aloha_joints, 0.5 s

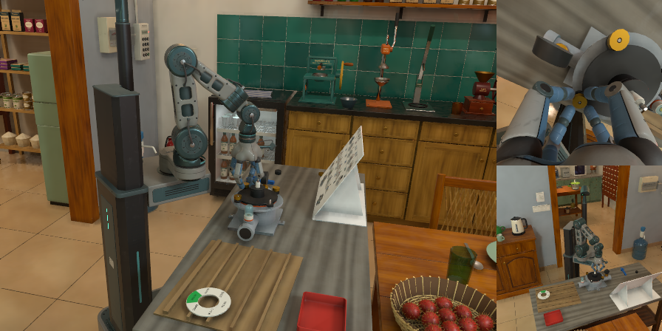R joints 102 -82 -13 148 0 45 136, 218 -231 118, 0 0 -100, -91 -41 0, 30, tips 0 -24 156, 25 0 156, 0 25 157, -24 0 157. Torso joints 580. Base. Camera -637 -1403 705, 56 76 -34, 81 -58 3
[1.776, -1.429, -0.227, 2.580, -0.002, 0.792, 2.374, 0.19, 0.000, -0.024, 0.156, 0.025, 0.000, 0.156, 0.000, 0.025, 0.157, -0.024, 0.000, 0.157, 0.580, 0.000, 0.000, 0.000]

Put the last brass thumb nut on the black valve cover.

[1.769, -1.437, -0.288, 2.515, -0.003, 0.919, 2.356, 0.26, 0.000, -0.030, 0.157, 0.030, 0.000, 0.157, 0.000, 0.030, 0.158, -0.030, 0.000, 0.158, 0.580, 0.000, 0.000, 0.000]
